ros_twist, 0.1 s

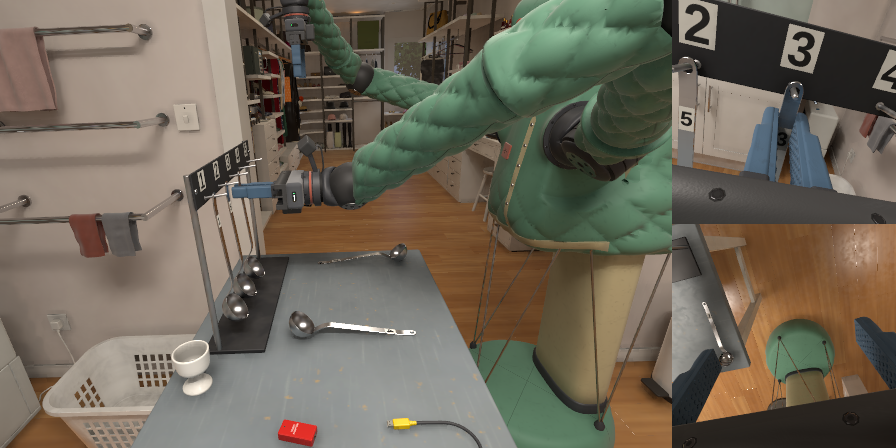R 739 -43 445, 0 0 -100, 0 -100 0, 110. L 828 359 230, 100 3 0, 3 -100 0, 11. Camera 636 1017 405, 2 -94 -35, -100 -1 -4

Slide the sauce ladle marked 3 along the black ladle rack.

right_twist: {linear: {x: 0.000, y: 0.000, z: 0.000}, angular: {x: 0.00, y: 0.00, z: 0.00}}
right_gripper: {position: 0.110}
left_twist: {linear: {x: 0.000, y: 0.000, z: 0.000}, angular: {x: 0.00, y: 0.00, z: 0.00}}
left_gripper: {position: 0.000}
